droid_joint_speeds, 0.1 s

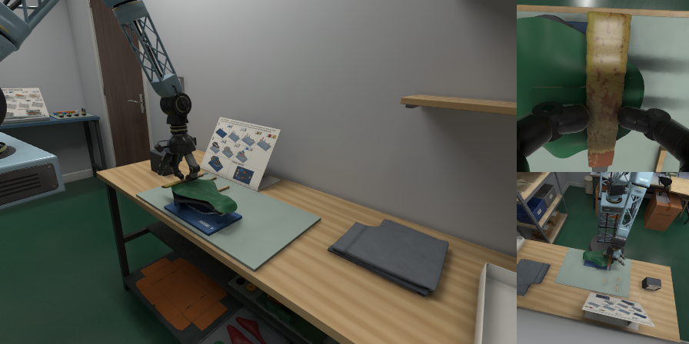R joints -17 40 -17 121 11 23 -89, 603 3 116, -2 -11 -99, 13 98 -11, 26, tips 0 -25 157, 30 126 156, 0 24 161, -30 127 155. Torso joints 584. Base. Camera -36 -726 514, 79 50 -36, 55 -84 4

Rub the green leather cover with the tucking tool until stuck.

[0.42, -0.07, 0.24, 0.04, 0.04, -0.05, -0.29, 0.93, 0.000, 0.000, 0.000, 0.000, 0.000, 0.000, 0.000, 0.000, 0.000, 0.000, 0.000, 0.000, 0.000, 0.000, 0.000, 0.00]
